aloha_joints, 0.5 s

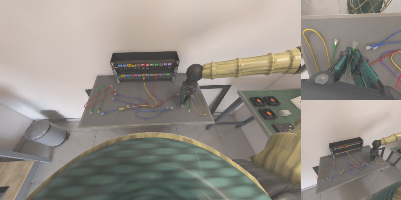R joints 120 57 46 132 -87 -66 -94, 532 -248 87, -4 2 -100, 32 95 0, 11. Torso joints 732. Base. Head -3 54. Camera 123 -4 671, 59 -3 -81, -5 -100 0
[2.103, 1.001, 0.798, 2.300, -1.515, -1.158, -1.644, 0.10, 0.732, 0.000, 0.000, 0.000, -0.049, 0.940]

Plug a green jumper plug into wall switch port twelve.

[2.265, 0.999, 0.869, 2.112, -1.221, -1.276, -1.192, 0.00, 0.732, 0.000, 0.000, 0.000, -0.048, 0.939]
